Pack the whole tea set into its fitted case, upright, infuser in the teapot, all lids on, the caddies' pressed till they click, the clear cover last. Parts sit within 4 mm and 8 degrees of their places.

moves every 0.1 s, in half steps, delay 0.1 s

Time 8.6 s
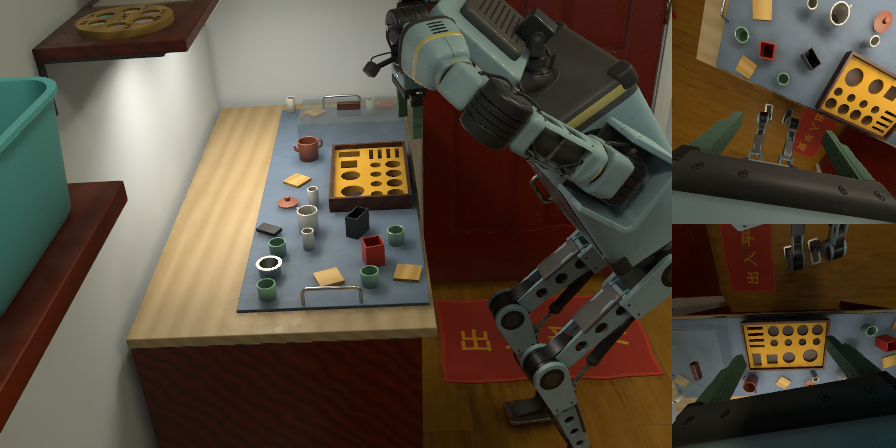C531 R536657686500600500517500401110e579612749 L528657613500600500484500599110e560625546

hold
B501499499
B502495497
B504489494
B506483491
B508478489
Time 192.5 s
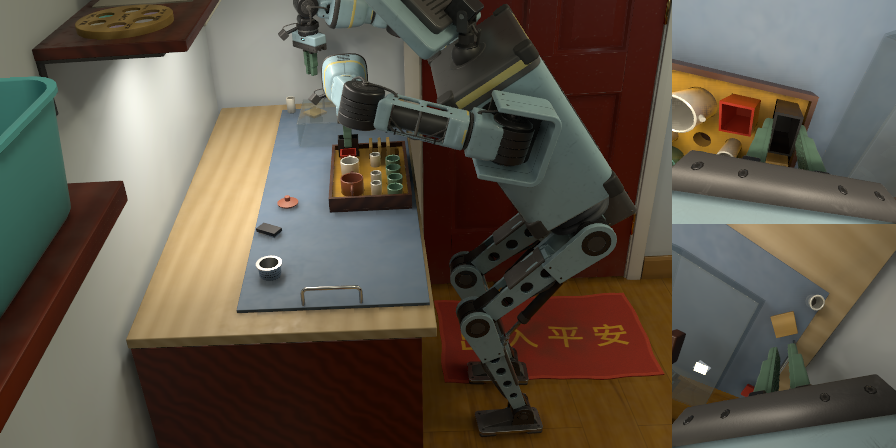C531 R467695810500600501434499575013e541658818 L494713717500600501503499600031e503654639

L502530499
L502530499
L502528499
L502528499
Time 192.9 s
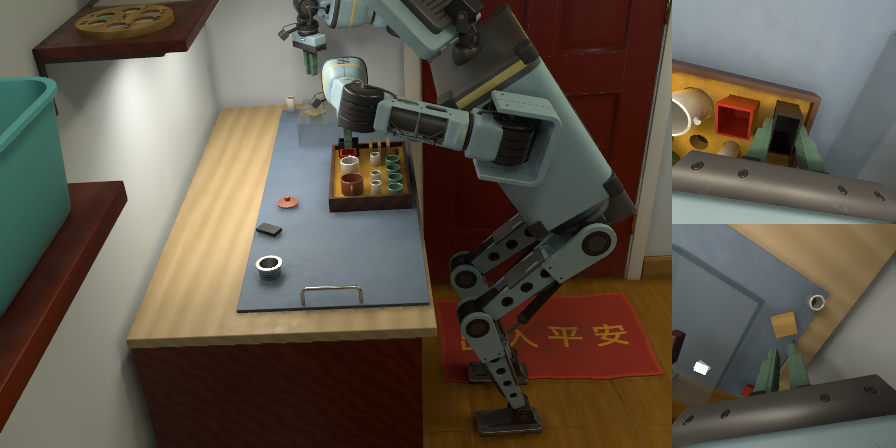C531 R467695810500600501434499575013e541658818 L494715717500600501503499600031e502655639

L502526499
hold
hold
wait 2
L500510500497500499510
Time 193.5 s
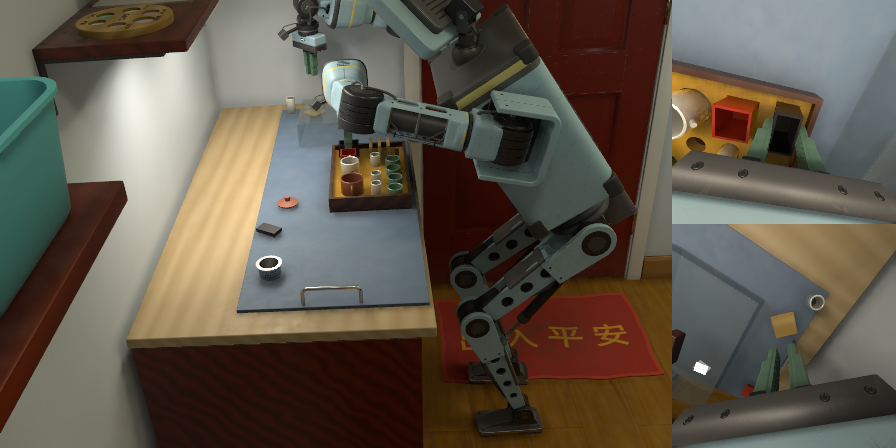C531 R467695810500600501434499575013e541658818 L494717717500600501503499600031e502656639

L500502500
L500496500
hold
hold
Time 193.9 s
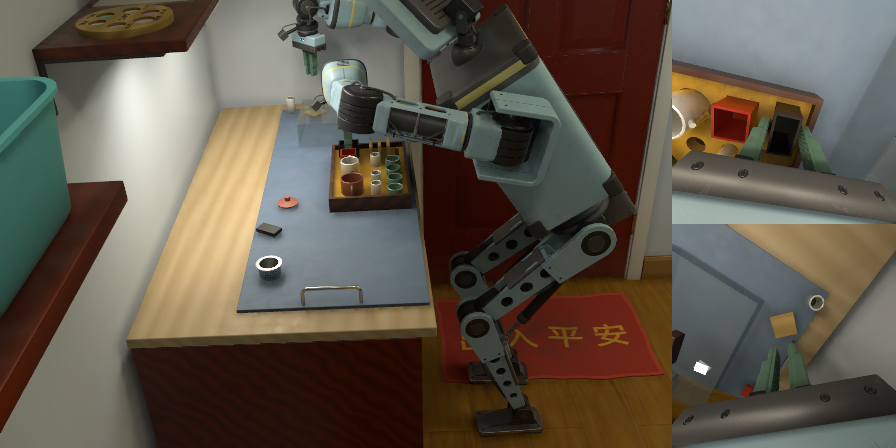C531 R467695810500600501434500575013e541658818 L494717717500600500503500600041e502656640

hold
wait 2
R500512500500500500540 L500484500
R500528500500500500540 L499464498
R500548500500500500540 L499442489e506468485
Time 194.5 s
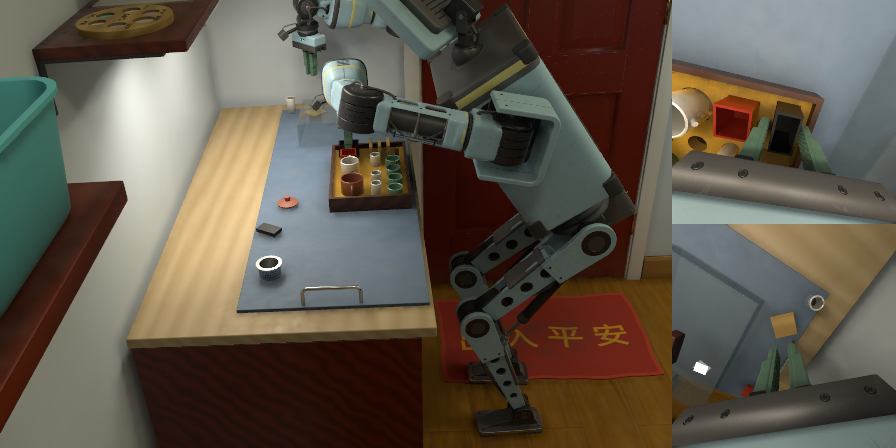C531 R467695810500600501434499575013e541659818 L494717717500600500503500600041e502656640

R500562500500500500540 L501428477e507458475
R500572500500500500536 L500426447e505458447
R500578500 L497436417e503466416
R500570500 L495458393e503478395
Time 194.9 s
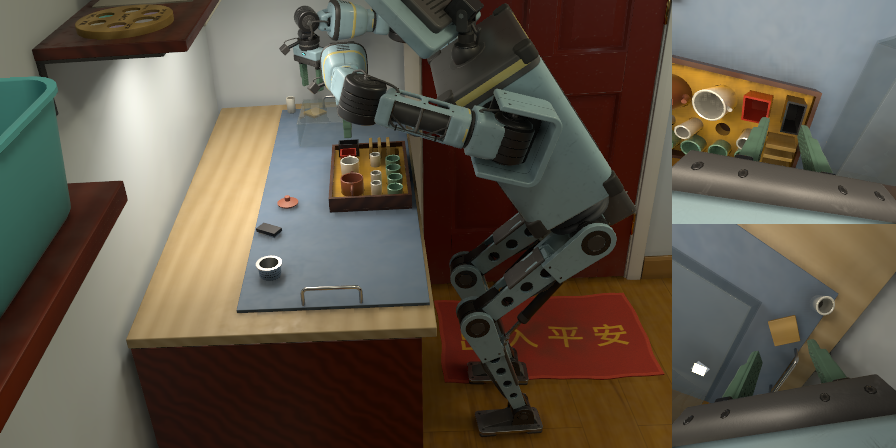C531 R467708810500600501434500575071e542663820 L494702711500600500503500600041e503648634

R500558500 L496478383e507490386
R500538500 L497490380e512502383
R500522500 L497494380499502498500e519508386
R499508498 L497494380e527510389
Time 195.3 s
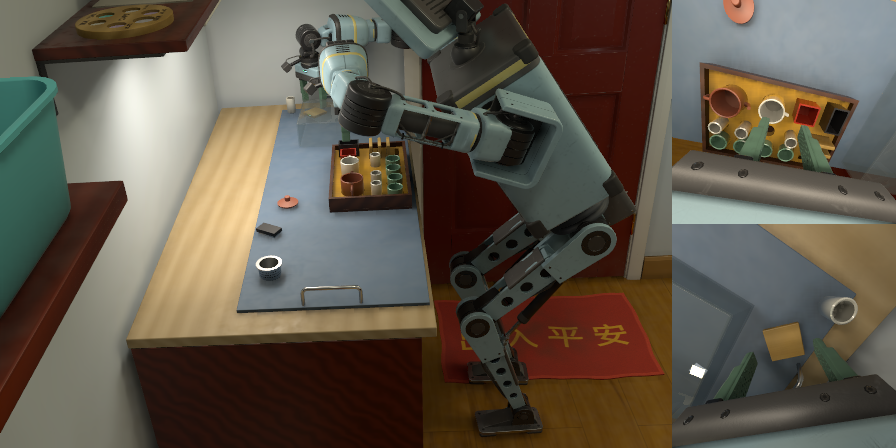C531 R467720810501600501434500575078e543668821 L493695690500600500503500600041e505645610

L497494380e535510391
L497494380e543512393
R500500500 L497492380500500500500e550514401
L497494380e556518404
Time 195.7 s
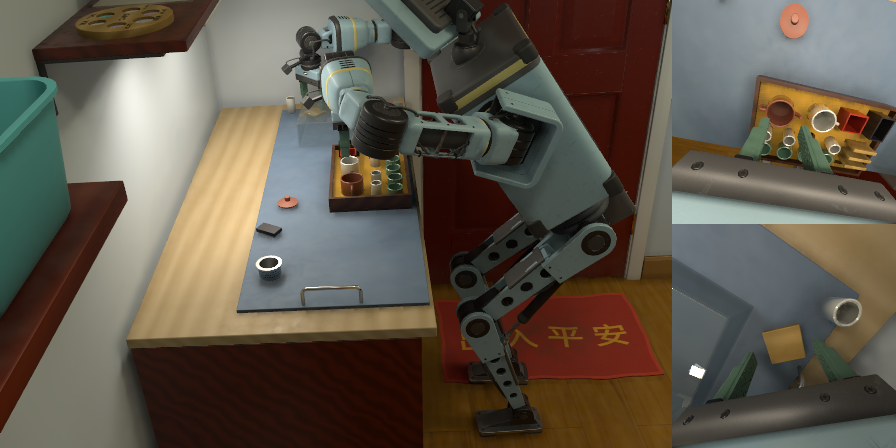C531 R467722810500600501434499575078e543668821 L492694661500600500504500600041e512648586

L495492381e559518414
L495494381
L495494381
L495494381
